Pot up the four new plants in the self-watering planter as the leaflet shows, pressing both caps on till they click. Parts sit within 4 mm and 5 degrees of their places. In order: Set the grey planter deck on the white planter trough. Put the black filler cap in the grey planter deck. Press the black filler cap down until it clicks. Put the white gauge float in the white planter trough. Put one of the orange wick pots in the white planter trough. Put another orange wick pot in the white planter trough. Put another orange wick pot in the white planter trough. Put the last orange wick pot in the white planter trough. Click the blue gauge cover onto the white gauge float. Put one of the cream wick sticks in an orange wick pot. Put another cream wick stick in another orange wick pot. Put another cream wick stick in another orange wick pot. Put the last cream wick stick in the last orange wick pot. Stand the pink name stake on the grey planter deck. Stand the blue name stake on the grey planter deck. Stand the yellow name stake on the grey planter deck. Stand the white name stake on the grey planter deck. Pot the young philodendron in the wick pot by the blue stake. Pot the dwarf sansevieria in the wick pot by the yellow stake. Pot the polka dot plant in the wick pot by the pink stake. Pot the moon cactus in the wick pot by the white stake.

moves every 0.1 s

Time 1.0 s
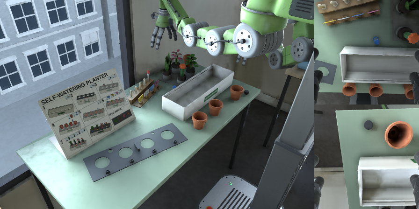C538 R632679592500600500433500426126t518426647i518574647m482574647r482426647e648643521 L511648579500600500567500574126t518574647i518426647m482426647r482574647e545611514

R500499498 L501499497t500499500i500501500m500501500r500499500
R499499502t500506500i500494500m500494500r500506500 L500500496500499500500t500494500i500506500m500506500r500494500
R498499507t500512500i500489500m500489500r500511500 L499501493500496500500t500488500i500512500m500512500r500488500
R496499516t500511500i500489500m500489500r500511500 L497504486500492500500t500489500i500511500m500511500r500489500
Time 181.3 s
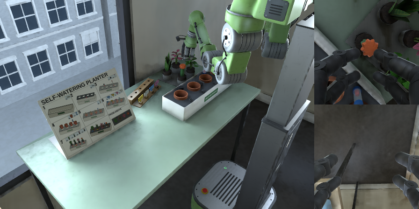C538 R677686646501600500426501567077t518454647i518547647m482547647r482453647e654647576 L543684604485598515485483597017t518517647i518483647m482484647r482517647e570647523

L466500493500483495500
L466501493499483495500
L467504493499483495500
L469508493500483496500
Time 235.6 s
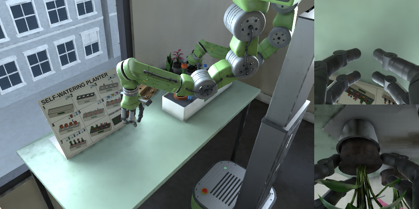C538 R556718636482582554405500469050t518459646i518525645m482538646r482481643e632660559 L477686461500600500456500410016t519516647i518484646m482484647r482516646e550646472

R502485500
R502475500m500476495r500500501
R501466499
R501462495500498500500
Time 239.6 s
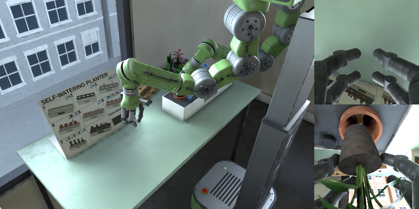C538 R532691545454587518454494411050t518459646i518525645m482538646r482480645e634658547 L477686461500600500456500410016t519516647i518484646m482484647r482516646e550645472

R500501499496500498500
R501506499497500498500
R502517500
R502525500
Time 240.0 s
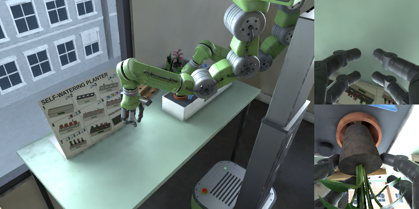C538 R532696545457589515454492412050t518459646i518525645m482538646r482480645e633658547 L477686461500600500456500410016t519516647i518484646m482484647r482516646e550645472

R502526500
R502521500
R502516500
R501511500t500509499i500488497m500482497r500501500
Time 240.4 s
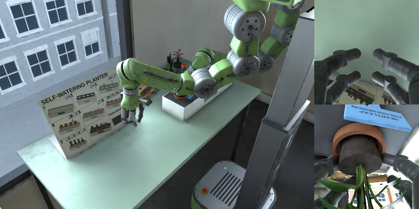C538 R531704545456589515454492412050t518459646i518525645m482538646r482480645e634660547 L477686461500600500456500410016t519516647i518484646m482484647r482516646e550645472

R502509500t500503500i500496499m500494499
Rt500500501i500501500m500501500r500499500
Rt501499501i500501500r500498500
Rt501498501i500501500m500500501r500497500
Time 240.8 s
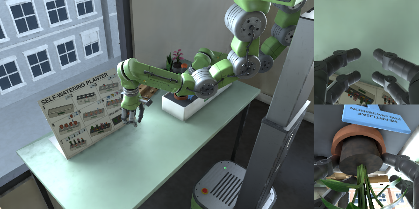C538 R531704544457589516454493412053t517458646i518527646m482542646r482478645e634660547 L477686460500600500456500410016t519516647i518484646m482484647r482516646e550645472

Rt501497501i500502500m500499500r500497500
Rt501493501i500507500m500503500r500492501
Rt501486501i500520501m500509500r500477501
Rt501479500i500524500m500517499r500464499
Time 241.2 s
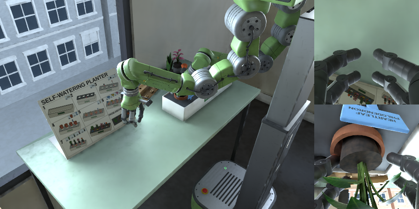C538 R531704544457589516454493412068t518456646i518540647m482548647r482463647e633660547 L477686460500600500456500410016t519516647i518484646m482484647r482516646e550645472

Rt502474499i500522500m500520499r500471500
Rt501477498m500511499r500485500
Rt500491499i500507500m500501500
Rt500503501m500496500
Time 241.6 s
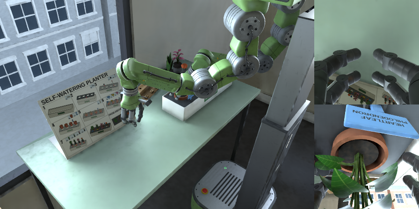C538 R531706545457589515454492412112t519430645i518557647m482561646r482441647e634660547 L476686461500600500456500410016t519516647i518484646m482484647r482516646e550645472

Rt500508502
Rt500509501
Rt500507500
hold
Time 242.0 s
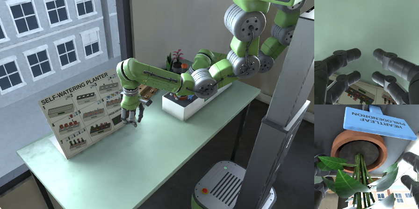C538 R532706544456589515454492412102t519440646i518558647m482559646r482441647e635660547 L477686461500600500456500410016t519516647i518484646m482484647r482516646e550645472

hold
hold
R505493499t499501501
R508486498
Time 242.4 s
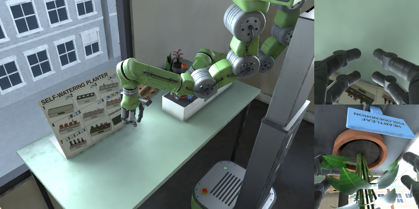C538 R533704544456589514454492412100t518442647i518558647m482559646r482441647e635660547 L477686461500600500456500410016t519516647i518484646m482484647r482516646e550645472

R512477496
R516471495
R517467495
R517466495t501500500
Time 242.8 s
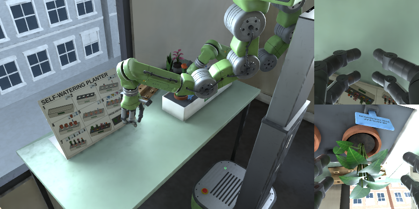C538 R539691542456589514454491412100t518442647i518558647m482559646r482442647e639658548 L477686461500600500456500410016t519516647i518484646m482484647r482516646e550645472

R518466495
R517467496500499499500
R513472501501496498500
R507478508503492497500t500502500i500497500m500496501r500503500
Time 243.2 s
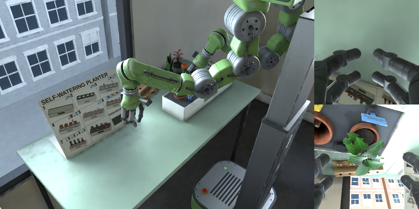C538 R545678542456589513458493410100t519442647i518558647m482559646r482442647e641656548 L477686461500600500456500410016t519516647i518484646m482484647r482516646e550645472

R501485516505488495500t500508500i500492500m500490501r500508500
R496493521506486494500t500511499i500488500m500487500r500512500
R493497524506485494500t500509500i500488500m500489500r500512500
R492499524506484494500t500506500i500495500m500496500r500505500
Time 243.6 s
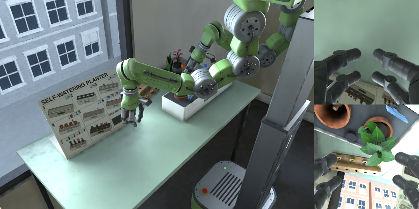C538 R542675551462592512479504402076t519453647i518545647m482546647r482454647e636653548 L477686461500600500456500410016t519516647i518484646m482484647r482516646e550645472

R493499524506483494500t500504500i500496500m500496500r500504500
R493499524506483494500t500495500i500496500m500496500r500504500
R493499524505484494500t500502500i500485499m500485499r500515499
R493499524505484495500t500501500i500499500m500499500r500501500
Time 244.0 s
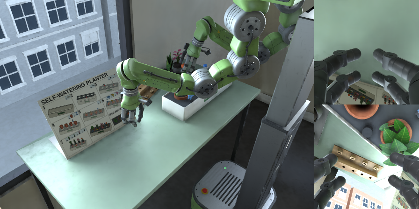C538 R539676561468594510505512401067t519454647i518537646m482537646r482463646e630649550 L477686461500600500456500410016t519516647i518484646m482484647r482516646e550645472

R493499524505483495500i500501500m500499500r500501500
R492499524505483495500t500502500i500507500m500506500r500494500
R492499524504483495500m500504500
R493499524504483495500r500497500
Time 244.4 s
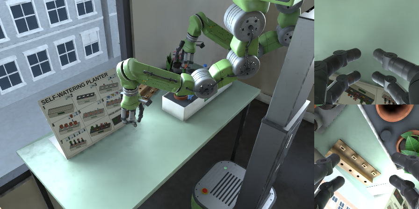C538 R535675572473596508531516407070t519457647i518542646m482542647r482458646e623646553 L477686461500600500456500410016t519516647i518484646m482484647r482516646e550645472

R493499524504483495500
R493499524504483495500
R492498524503483495500
R492499524503483495500
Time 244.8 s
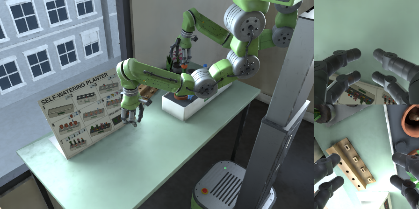C538 R531675583479598506556517419070t519457647i518543646m482543647r482457646e615641558 L477686461500600500456500410016t519516647i518484646m482484647r482516646e550645472

R493499524503483496500
R493499524503483496500
R493499524502482496500
R493499523502482496500
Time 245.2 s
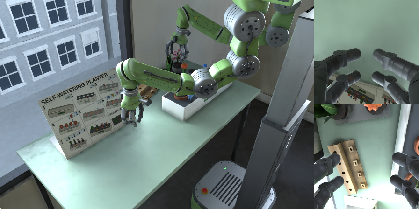C538 R528676593485599504577514438070t519457647i518543646m482543647r482457646e607635563 L477686461500600500456500410016t519516647i518484646m482484647r482516646e550645472

R493499524502483496500
R493499524501483496500
R493499524501482496500
R492499524501482496500
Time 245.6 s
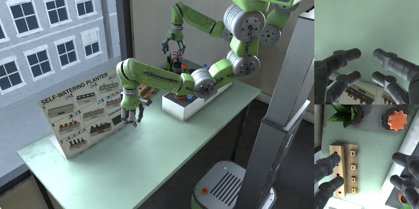C538 R524676604491600502592509461070t519457647i518543646m482543647r482457646e600629570 L477686461500600500456500410016t519516647i518484646m482484647r482516646e550645472

R492498524501482496500
R493498524501483497500
R493500524500483497500
R493501523500483497500
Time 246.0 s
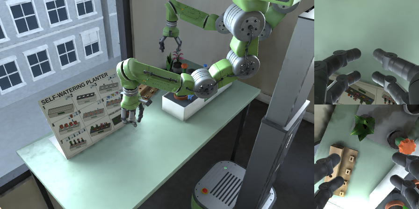C538 R520676614498600500599502487070t519457647i518543646m482543647r482457646e591621577 L477686461500600500456500410016t519516647i518484646m482484647r482516646e550645472

R494505521500484497500
R495510518500486498500
R497512512500491499500
R500512505
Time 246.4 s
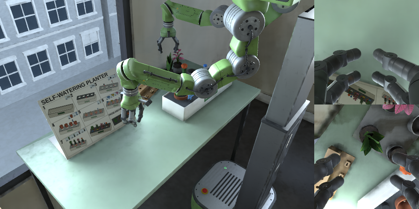C538 R518681621501600499600499505070t519457647i518543646m482543647r482457646e585615583 L476686461500600500456500410016t519516647i518484646m482484647r482516646e550645472

R502507501
R502502500
hold
hold
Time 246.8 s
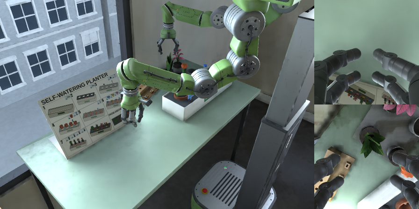C538 R518682621501600500600499504070t519457647i518543646m482543647r482457646e585616583 L477686461500600500456500410016t519516647i518484646m482484647r482516646e550645472

R505504500
R508511501500499501500
R509520501
R506527501
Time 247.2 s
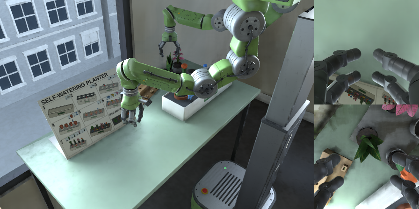C538 R520689622500600500600500505070t519457647i518543646m482543647r482457646e587620583 L477686461500600500456500410016t519516647i518484646m482484647r482516646e550645472

R504533500
R502535500
R502533500
R501528500
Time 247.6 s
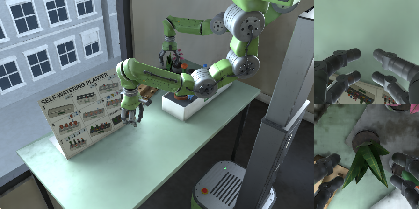C538 R520704622501600500600499505070t519457647i518543646m482543647r482457646e586624584 L477686461500600500456500410016t519516647i518484646m482484647r482516646e550645472

R502520499
R502512499
R502505500
R502501500
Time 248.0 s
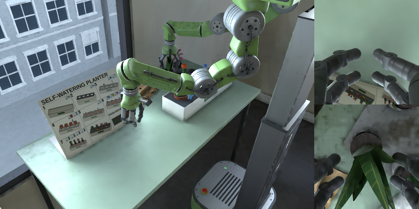C538 R520709622500600500600500505070t519457647i518543646m482543647r482457646e585625584 L477686461500600500456500410016t519516647i518484646m482484647r482516646e550645472

hold
Rt500503500i500497500m500497500r500503500
Rt500505500i500495500m500495500r500505500
Rt500505500i500495500m500495500r500505500
Rt500505500i500495500m500495500r500505500
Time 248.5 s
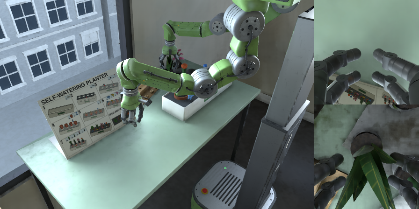C538 R520709622500600500600500505061t519462647i518539646m482538647r482462646e585625584 L477686461500600500456500410016t519516647i518484646m482484647r482516646e550645472

Rt500505500i500495500m500495500r500505500
Rt500505500i500495500m500495500r500505500
Rt500505500i500495500m500495500r500505500
Rt500506500i500495500m500495500r500505500
